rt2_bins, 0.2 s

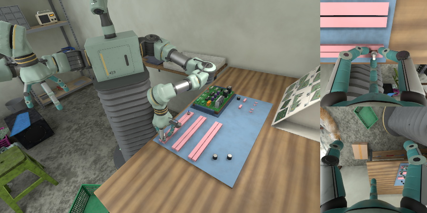R 354 -283 318, 0 0 -100, 0 100 0, 142, tips 0 -82 147, 71 41 147, -71 41 147. L 455 130 40, 0 0 -100, 89 -45 0, 27, tips 0 21 147, 19 -11 147, -19 -11 146. Base. Camera 996 19 624, -79 16 -59, 28 95 -12

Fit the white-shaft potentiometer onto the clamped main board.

0 128 128 128 128 128 128 0 128 128 128 128 128 128 128 128 128 128 128 128 128 128 128 211 128 126 128 127 129 128 129 129 128 128 128 128
